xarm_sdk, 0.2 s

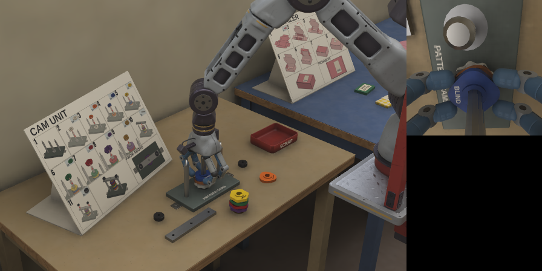R 687 376 823, 0 0 -100, 100 0 0, 36, tips 18 -26 131, 18 26 131, -18 27 131, -18 -26 131. Base. Camera -291 1374 1746, 61 -62 -49, -71 -70 1
arm.set_servo_cartesian([687.4, 375.5, 823.3, -179.8, 0.2, 89.9])
arm.set_gripper_position(244)
arm.move_thumb(18.3, -26.2, 130.9)
arm.move_index(18.4, 25.9, 131.0)
arm.move_middle(-18.4, 26.6, 130.9)
arm.move_ring(-18.4, -26.4, 130.9)
base.move(0.0, 0.0, 0.0)

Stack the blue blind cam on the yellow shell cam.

arm.set_servo_cartesian([687.4, 375.6, 823.7, -179.8, 0.2, 89.9])
arm.set_gripper_position(131)
arm.move_thumb(18.3, -16.2, 130.9)
arm.move_index(18.4, 18.1, 130.9)
arm.move_middle(-18.4, 15.6, 130.9)
arm.move_ring(-18.4, -15.4, 130.9)
